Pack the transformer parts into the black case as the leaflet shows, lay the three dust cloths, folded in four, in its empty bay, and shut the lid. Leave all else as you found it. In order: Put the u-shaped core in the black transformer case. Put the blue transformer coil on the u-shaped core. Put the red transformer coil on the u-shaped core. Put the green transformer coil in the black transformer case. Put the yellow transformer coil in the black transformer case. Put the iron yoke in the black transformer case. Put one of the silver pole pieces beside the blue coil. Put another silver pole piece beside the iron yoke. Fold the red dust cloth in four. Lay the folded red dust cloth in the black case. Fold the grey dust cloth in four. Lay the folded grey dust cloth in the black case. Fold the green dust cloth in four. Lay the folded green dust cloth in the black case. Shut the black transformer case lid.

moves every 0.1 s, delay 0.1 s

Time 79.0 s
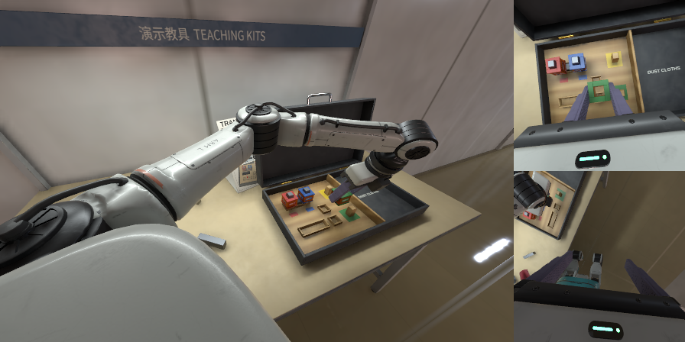C535 R584517266500600500566500425128e570472195 L569599352486592536593500536044e504534330 E549536

L530510507
L522508506
L511504504
hold
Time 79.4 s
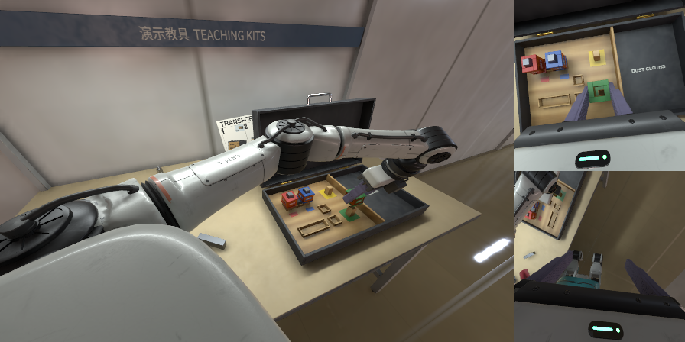C535 R584517266500600500566500425128e570472195 L579602354487592536594499535044e514537321 E549536

hold
hold
L500500500
L501502498
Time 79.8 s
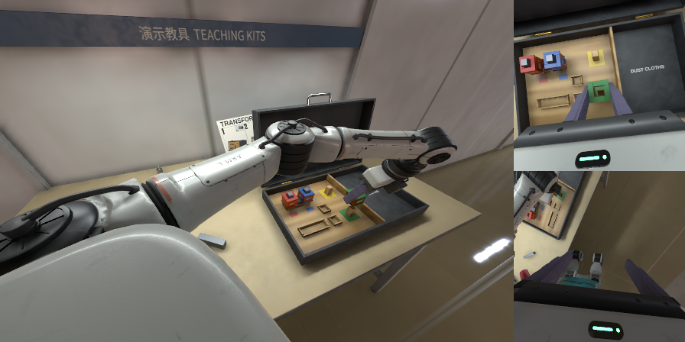C535 R584517266500600500566500425128e570472195 L579602354487592537594499535044e513537322 E549536

L502504495
L503507495
L502509497e503502497
L501507499e502500498
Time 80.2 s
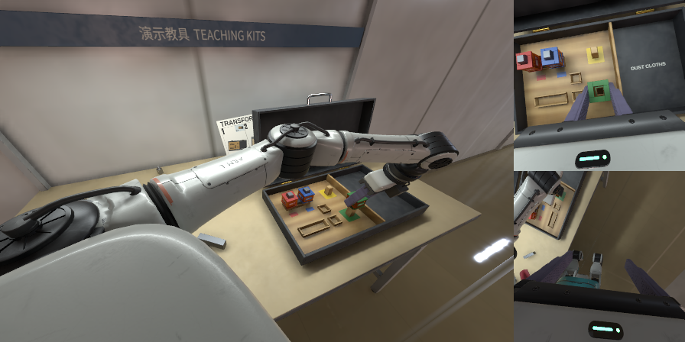C535 R584517266500600500566500425128e570472195 L580606353487592536594499535044e514539320 E549536

L500503499
hold
hold
hold
L500500501
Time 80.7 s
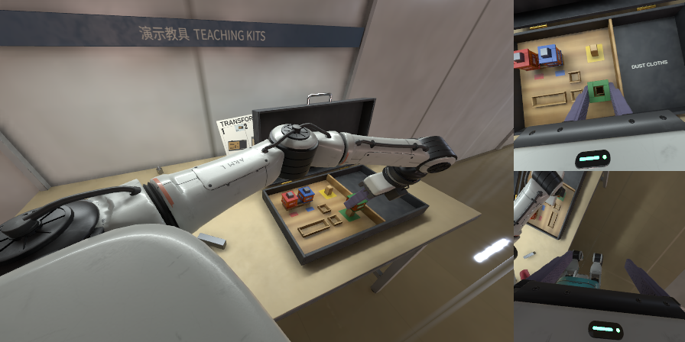C535 R584517266500600500566500425128e570472195 L580606352487592536594499535044e515538320 E549536

L500502501
L500505500
L500505499
L500505499
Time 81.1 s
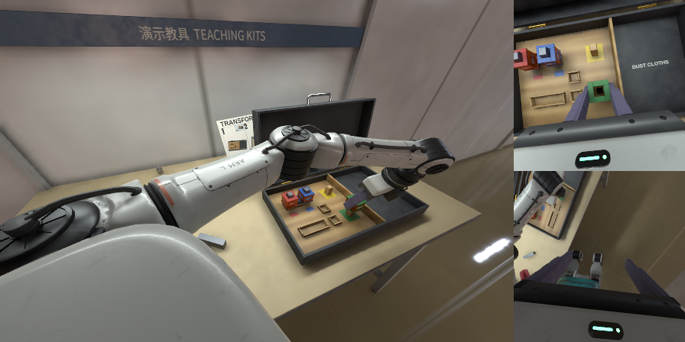C535 R584517266500600500566500425128e570472195 L580608352487592536594499535044e515539320 E549536

L500505500
L500505500
L500505500
L500505500
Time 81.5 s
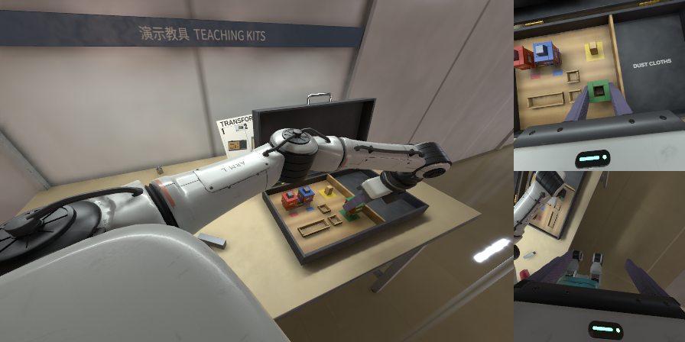C535 R584517266500600500566500425128e570472195 L580611353487592536594499535044e515541320 E549536

L500505500
L500505500
L500504500
L500504499
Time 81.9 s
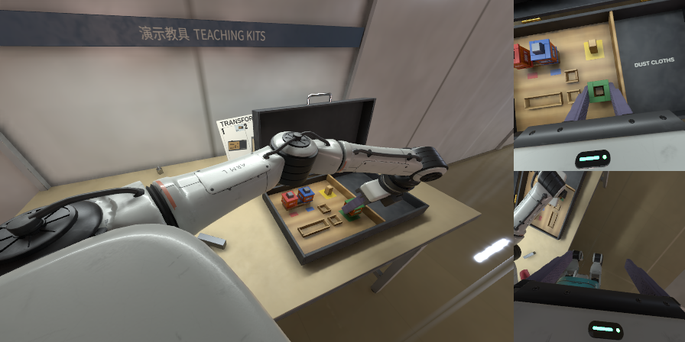C535 R584517266500600500566500425128e570472195 L580613353487592536594499535044e515542320 E549536

L500505499
L500505500
L500505500
L500505500
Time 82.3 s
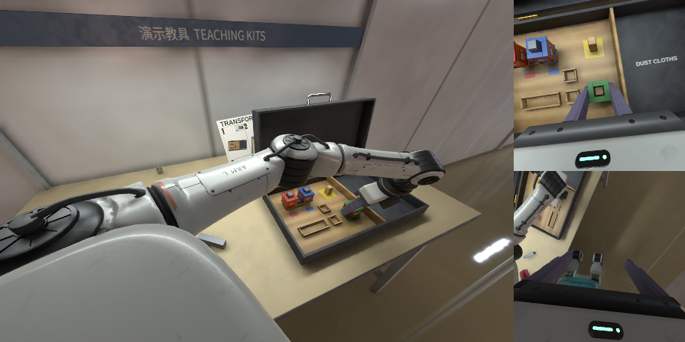C535 R584517266500600500566500425128e570472195 L580615353487592536594499535044e515543320 E549536

L500505500
L500504500
L500504500
L500504500
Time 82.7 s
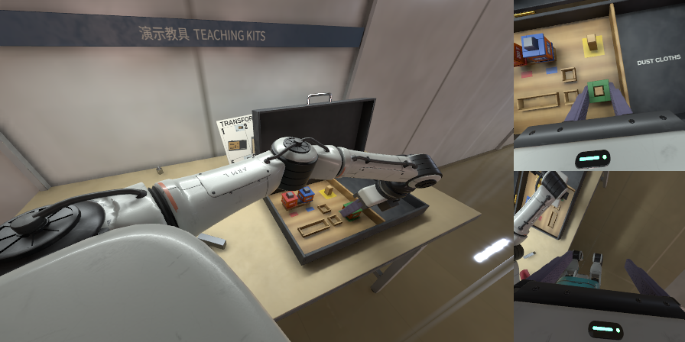C535 R584517266500600500566500425128e570472195 L580617353487592537594499535044e515545319 E549536

hold
hold
L500500500
hold
hold
